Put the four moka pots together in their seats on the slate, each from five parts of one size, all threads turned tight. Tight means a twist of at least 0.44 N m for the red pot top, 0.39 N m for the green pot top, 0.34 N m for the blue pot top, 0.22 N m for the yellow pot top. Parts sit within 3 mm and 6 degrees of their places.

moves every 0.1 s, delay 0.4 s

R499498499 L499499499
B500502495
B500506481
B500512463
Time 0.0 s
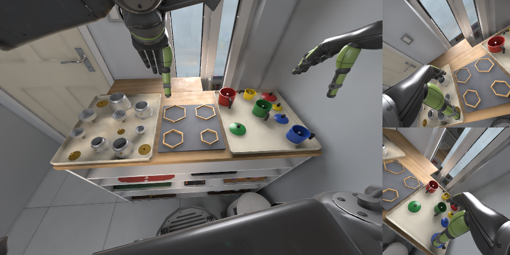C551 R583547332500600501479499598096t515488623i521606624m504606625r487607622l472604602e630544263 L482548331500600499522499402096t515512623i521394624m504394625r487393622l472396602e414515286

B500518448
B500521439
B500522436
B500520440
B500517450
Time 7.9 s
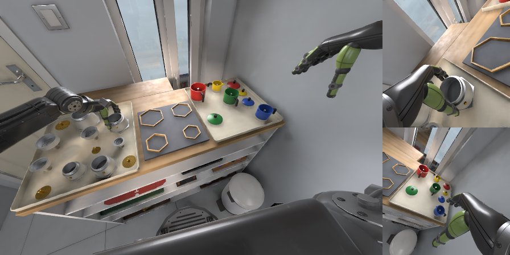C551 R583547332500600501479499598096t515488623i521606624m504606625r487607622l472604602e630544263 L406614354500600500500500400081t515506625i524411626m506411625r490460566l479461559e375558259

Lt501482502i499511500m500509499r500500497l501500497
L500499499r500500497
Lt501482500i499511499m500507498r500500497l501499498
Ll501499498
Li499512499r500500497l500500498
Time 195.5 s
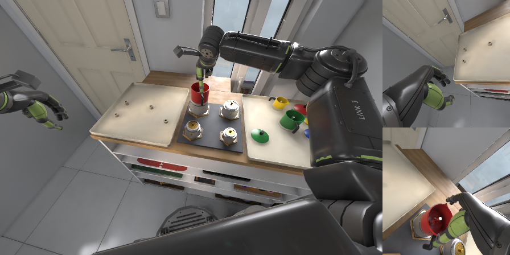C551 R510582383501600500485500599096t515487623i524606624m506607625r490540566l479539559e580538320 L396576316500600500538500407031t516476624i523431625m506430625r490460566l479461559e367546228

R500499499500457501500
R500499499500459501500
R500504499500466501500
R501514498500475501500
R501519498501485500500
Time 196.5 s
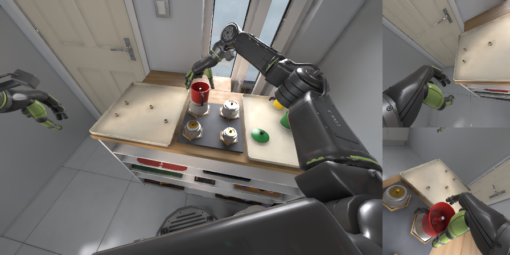C551 R510587384500600500400500502096t515487623i524606624m506607625r490540566l479539559e573551323 L396575316500600500538500407031t516476624i523431625m506430625r490460566l479461559e367546228

R502500498500502500500t500512501i500488501m500488500
R502500498501502500500t500509501i500487501m501488500
R502500499501503500500t500496499i500494500m501488500
R501499499500511500500t500504501i500501500m500501500e510498498
R502500499500521500500t501513502i499499501m500499500r500500498l500501498
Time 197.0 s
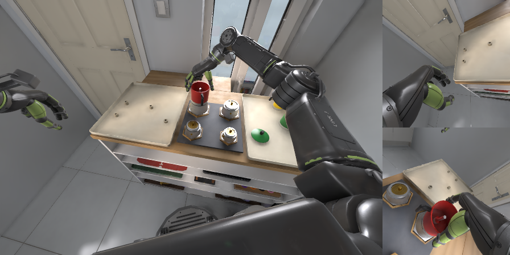C551 R510589384500600500400500501096t515490623i524603625m506604625r490540566l479539559e572552324 L396575316500600500538500407031t516476624i523431625m506430625r490460566l479461559e367546228

R503500499500532499500t502524503i499494501m499497500r500500497l501500497
R501500499500540499500t503519502i499491501m500492500l501501497e526490489
R500500499500543500500t503517502i499488502m500490500r500500497l501501497
R500501499500543500500t502517501r500500497
R500501499500545500500l500500498
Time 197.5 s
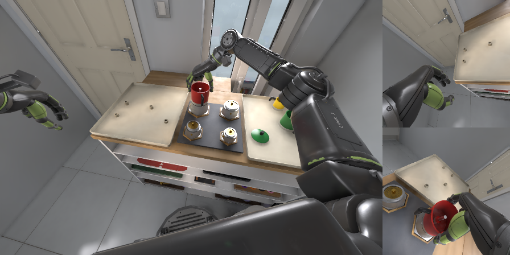C551 R511590384500600500402500517087t514495624i524597625m506596625r490540565l479539559e578552322 L396576316500600500538500407031t516476624i523431625m506430625r490460566l479461559e367546228

R501501499500546500500i499489501r500500497l500500498
R501501499500547500500
R501501499500549499500r500501497l500501498
R501501500500552499500
R501502500500554499500
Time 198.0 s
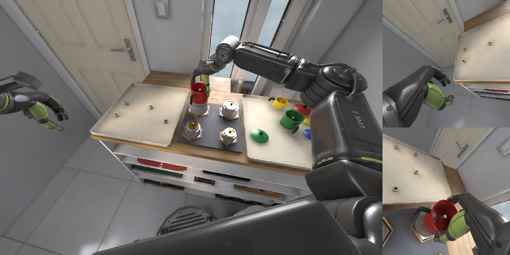C551 R511590384500600500441500581084t515497624i524597626m506595625r490540561l479540555e586546319 L396576316500600500538500407031t516476624i523431625m506430625r490460566l479461559e367546229

R502502499500555499500t502519502i499491501r500501499l500501499
R502502499499554499500e448499508
R502502499499554499500
R502502499499544499500t503520502i499492501m500493500r499501499l500500499
R502502499499532499500
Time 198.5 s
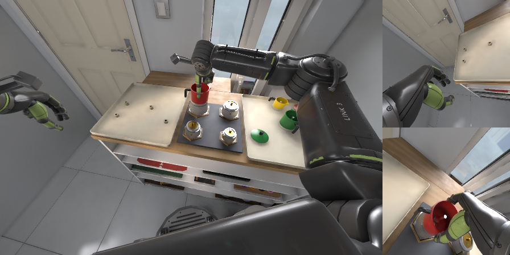C551 R511590384500600501529499596084t514496624i524595625m506595625r490541557l478541552e572542324 L396576316500600500538500407031t516476624i523431625m506430625r490460566l479461559e367546229

R502502498499518500500
hold
R502502499499502499500
R502502499
hold
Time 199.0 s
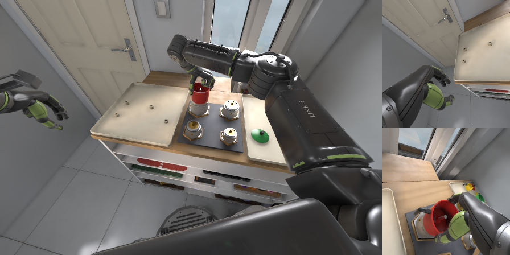C551 R511590384500600501590500543084t514496624i523595625m506595625r490542556l478542551e549543326 L396576316500600500538500407031t516476624i523431625m506430625r490460566l479461559e368546229

Rt504517502i499493501m500494500
R502502499499500500500t502507501i500497501m500497500
R502502499499499500500t500499500i500501500m500501500
Rt500497500i500503500m500503500
R502501499t500496500i500504500m500505500
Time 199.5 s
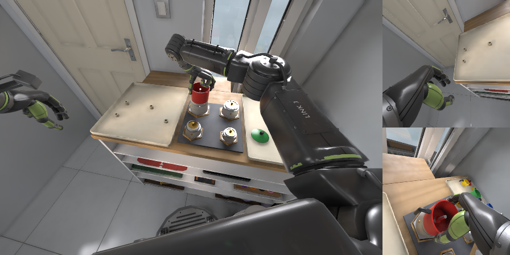C551 R511590384500600501593499537084t514496624i523595625m506595626r490542556l478542551e547543326 L396576316500600500538500407031t516476624i523431625m506430625r490460566l479461559e368546229

R502500498t501494499i500507500m500511500r500500503l501499503
R502497498t502496499r500499504l500499503
R501488498500497500500i500505499r500498507l501498506
R501478499500493500500l500499504
R501479499500488500500t500501501r500500504l500500503e508482498
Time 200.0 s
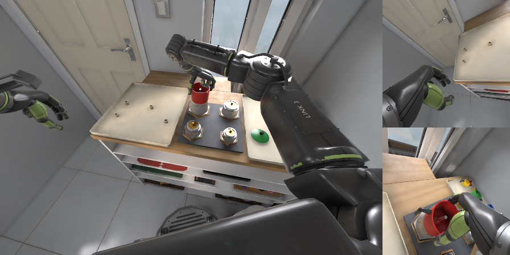C551 R511590384500600501592500538095t513489623i523600625m506599626r490542556l478542551e547543325 L396576316500600500538500407031t516476624i523431625m506430625r490460566l479461559e368546229

R501488498500483500500r500500502l500500502e514482498
R501495499500475500500r500500502e523488498
R502498500499467501500e532494498
R502499500499460501500r500500502l501500501
R502499499500455501500
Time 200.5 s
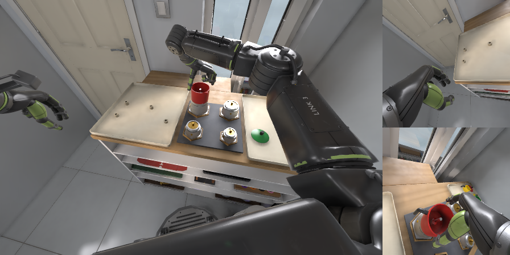C551 R511583384501600501586499550096t515486623i523606624m506607626r490541564l478540557e550539325 L396576316500600500538500407031t516476624i523431625m506430625r490460566l479461559e368546228

R501499499500453501500
R501499499500452501500l500499501
R500499499500452501500
R500498500500452501500
R501499500499453501500
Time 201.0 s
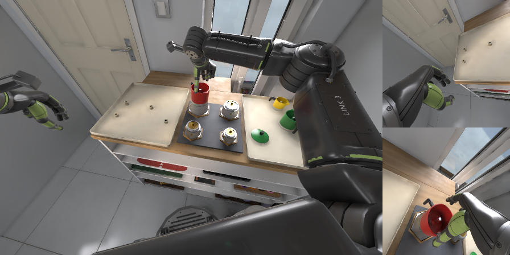C551 R511583384501600500533500594096t515488623i523606624m506607626r490541566l479540559e568536323 L396576316500600500538500407031t516476624i523431625m506430625r490460566l479461559e367546228

R501499500499454501500
R501499500500455501500e501512501
R501499499500456501500
R500499499500456501500
R500500499501459501500
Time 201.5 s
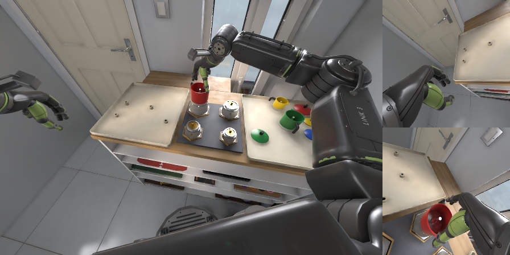C551 R510583384501600499447501585096t515488623i523606624m506607626r490541566l478539560e584542319 L396576316500600500538500407031t516476624i523431625m506430625r490460566l479461559e367546228

R500505499501466501500
R501515498500476500500
R501519498500485500500
R502513499500492500500
R501505499
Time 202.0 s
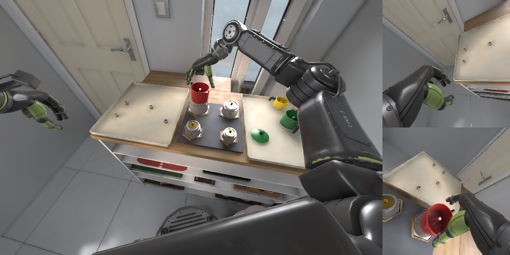C551 R510583384500600500402500518096t515488623i523606624m506607626r490541566l478539560e577549322 L396576316500600500538500407031t516476624i523431625m506430625r490460566l479461559e367546228

R501501499
R501500499
hold
hold
hold
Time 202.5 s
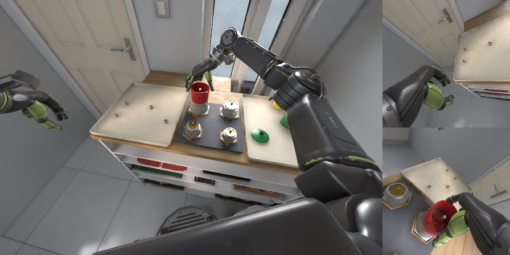C551 R510590384500600500400500504096t515487623i523606624m506607626r490541566l478539560e573553323 L396576316500600500538500407031t516476624i523431625m506430625r490460566l479461559e367546228

R501499498t500503501i500496501m501495500
R501498498501502500500i500488501m501488500
Rt500502501i500487501
R501499499500503500500m500489500e503497500
R501499499500510500500t501506502i500501500m500501500e510497497
R502499499500520500500t501514503i500499501m499500500r500500498l501501498
R502500499500531500500t501520504i499496501m500497500r500500497
R501500499500539500500t501518503i499491502m500493500l501501497
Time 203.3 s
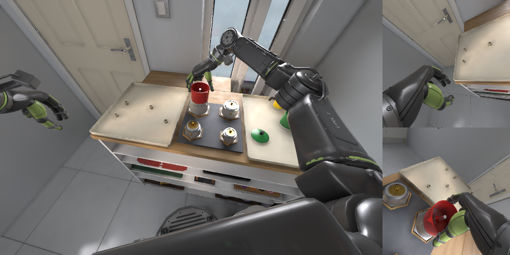C551 R510589384501600501400501506093t514489623i523596625m507597626r490541566l478539560e574553323 L396576316500600500538500407031t516476624i523431625m506430625r490460566l479461559e367546228

R501500499500543500500i499488501m500490499r500500497e517486493
R500501499500543500500m500490500r500500497l501500498
R501501499500544500500i499488501l500500498e501491499
R501501499500546500500t501515502r500500497l500500498e491498504
R502501499500548499500
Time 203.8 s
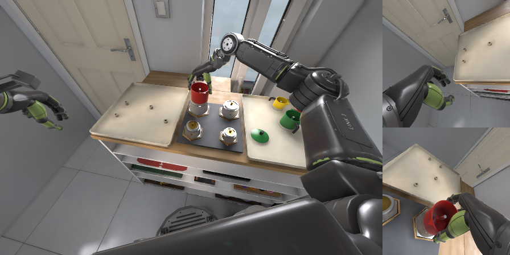C551 R510590384501600500412501547086t515496625i524598625m507597626r490541564l479540558e583550320 L396576316500600500538500407031t516476624i523431625m506430625r490460566l479461559e367546228

R502501499500549499500t502515502r500501497l500501498
R502501499500546500500
R502501499500536500500
R502501499500524499500i498490501r500501498l500501498
R502501499499512499500
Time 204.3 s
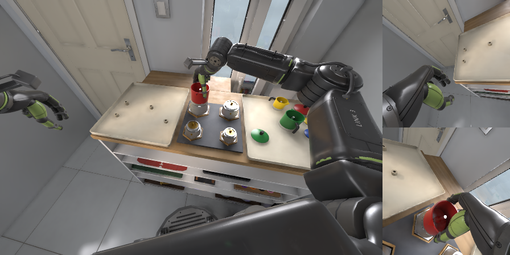C551 R510590383500600500474500597085t514496625i524596625m507595625r490540560l479540554e583546320 L396576316500600500538500407031t516476624i523431625m506430625r490460566l479461559e367546229

R502501499499504500500
Rr500501499
hold
Rt500509502i499494501m500495500
R502501499499499500500t500501500i500499500m500499500r500499500
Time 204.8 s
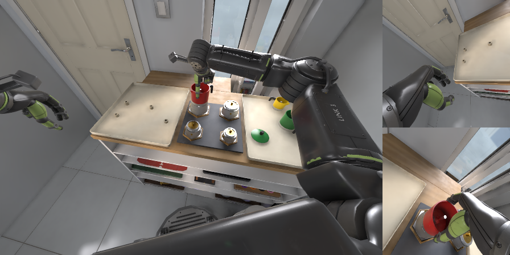C551 R511590384501600501530499596084t515496625i524595625m507595626r490542557l478542551e572544324 L396576316500600500538500407031t516476624i523431625m506430625r490460566l479461559e368546229

Rt500499500i500502500m500502500
R501500499t500498500i500504500m500504500
Rt499496499i500508500m500511500r500500502l500499501
R501498499t500496499r500500504
R502494499500498500500t500496499i500505499r500499503l501498505e501493499
